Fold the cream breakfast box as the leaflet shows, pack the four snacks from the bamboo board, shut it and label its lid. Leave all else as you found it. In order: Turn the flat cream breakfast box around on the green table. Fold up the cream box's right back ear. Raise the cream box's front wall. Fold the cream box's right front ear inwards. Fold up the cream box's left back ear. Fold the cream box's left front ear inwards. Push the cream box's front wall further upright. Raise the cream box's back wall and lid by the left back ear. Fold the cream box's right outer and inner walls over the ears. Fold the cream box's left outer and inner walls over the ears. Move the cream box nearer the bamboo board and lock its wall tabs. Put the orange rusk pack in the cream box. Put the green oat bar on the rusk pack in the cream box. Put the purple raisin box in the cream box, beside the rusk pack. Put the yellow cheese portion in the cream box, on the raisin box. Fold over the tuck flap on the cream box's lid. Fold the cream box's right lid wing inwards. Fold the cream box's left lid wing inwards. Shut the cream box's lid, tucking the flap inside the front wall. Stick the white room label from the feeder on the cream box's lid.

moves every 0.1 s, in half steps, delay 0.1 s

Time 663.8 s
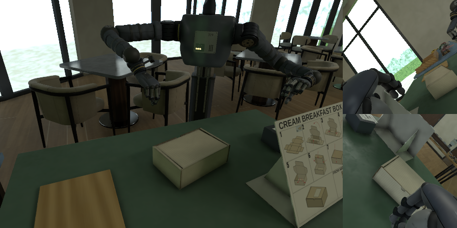C526 R483591464506600494575491434000t515541624i524550625m506550625r490541560l478540555e420532548 L633584472444571456556571544048t515485625i524422625m507421625r490460566l478461560e673568579

Lt500520500i495481500m499530471
Lt500523499i494478498m500529456
Lt500517497i494485497m502516462
Lt500509498m501505479
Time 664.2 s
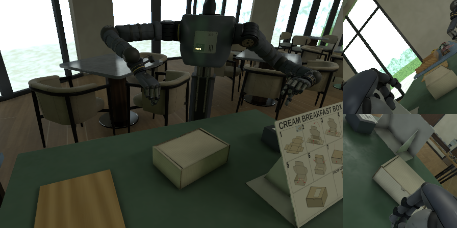C526 R483591464506600494575491434000t515541624i524550625m506550625r490541560l478540555e420532548 L633584472444571456556571544065t515506624i518398625m506455588r490460566l478461560e673568579

Lm500501493
hold
Lm500500499
hold
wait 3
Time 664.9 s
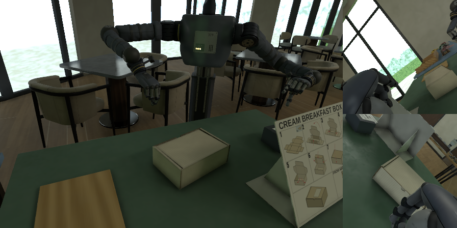C526 R483591464506600494575491434000t515541624i524550625m506550625r490541560l478540555e420532548 L633584472444571456556571544070t515512623i515398625m506457574r490460566l478461560e673568579

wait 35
R500504500 L500504500
R500514500e500514500 L500514500e500516500
R500532500e500532500 L500530500e500532500
R500546500e500544500 L500544500e500544500
R500552500e500548500 L500554500e497548500
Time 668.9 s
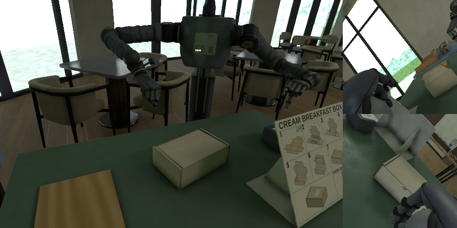C526 R483596464506600494575491434000t515541624i524550625m506550625r490541560l478540555e420537548 L633589472444571456556571544070t515512623i515398625m506457574r490460566l478461560e672574579

R500548500e500546500 L500550500e497546500
R500544500e500542500 L500542500e500542500
R500542500e500542500 L500542500e500542500
R500536500e499540501 L500536500e501540501
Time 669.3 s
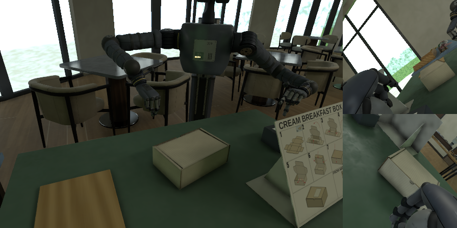C526 R483607464506600494575491434000t515541624i524550625m506550625r490541560l478540555e420547547 L633600472444571456556571544070t515512623i515398625m506457574r490460566l478461560e672584579

R500522500e499530501 L500522500e504530502
hold
hold
hold
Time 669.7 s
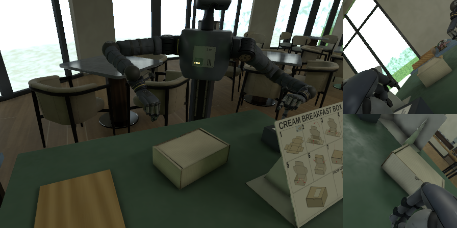C526 R483611464506600494575491434000t515541624i524550625m506550625r490541560l478540555e420551548 L633603472444571456556571544070t515512623i515398625m506457574r490460566l478461560e673588579

hold
hold
L500500500
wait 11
R499484466501510501500 L525506471497510506500t500492502i500503501
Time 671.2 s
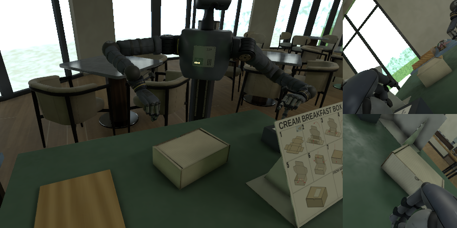C526 R483611464506600494575491434000t515541624i524550625m506550625r490541560l478540555e420551548 L633604472444571456556571544070t515512623i515398625m506457574r490460566l478461560e673588579

R496468430504518502500 L551512440492522512500t500484501i500512500
R498462412506522503500 L562516422492526515500t500484501i500511500e503532376
R498464412507522505500 L557520420492524515500t500489500i500509499
R495462418504522504500 L546518426489518515500t500489500i500510500
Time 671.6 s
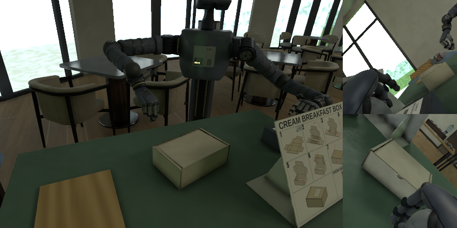C526 R483603448503600497564496423000t515541624i524550625m506550625r490541560l478540555e425548536 L644607458431562463554578530047t515496624i515410625m506457574r490460566l478461560e673593556

R494462422503522503500 L539518430489514515500t500487500i500513500
R495466423504522504500e542476442 L529526428491508517500t500488500i500512500
R498468423504520504500e546472444 L520530424492504518500t500490500i500511500
R500478446503514503500 L511524444494502514500t500493500i500505500
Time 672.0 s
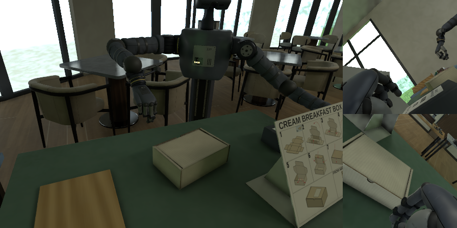C526 R482595429500600500550500413000t515541624i524550625m506550625r490541560l478540555e435543523 L650612441420548465544588519025t515481625i515426625m506457574r490460566l478461560e667595529

L504508475t500499500i500504500
Lt500498500i500502500
Lt500497499i500506499m500500499l501500499
Lt500499500i500501500m500499500l501500500
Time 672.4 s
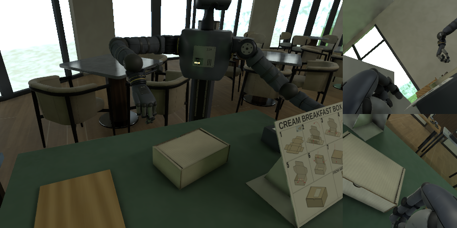C526 R481594429500600500549500413000t515541624i524550625m506550625r490541560l478540555e436542521 L650612440419547465543588518021t515478624i515429625m506457574r490460566l479461560e665595524

Lt500499500m500500501
Lm500500501
R500500500 L503498500
R500500500
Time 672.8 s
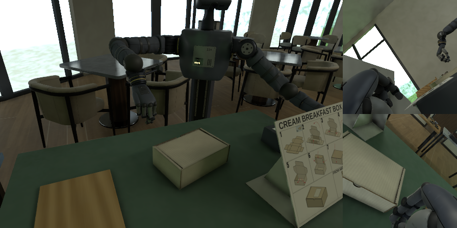C526 R481595428500600500549500413000t515541624i524550625m506550625r490541560l478540555e436542521 L650612439419547464543588519020t515478624i515429625m506457575r490460566l479461560e665595524

hold
hold
hold
L483508494500500503500t500494500i500505500
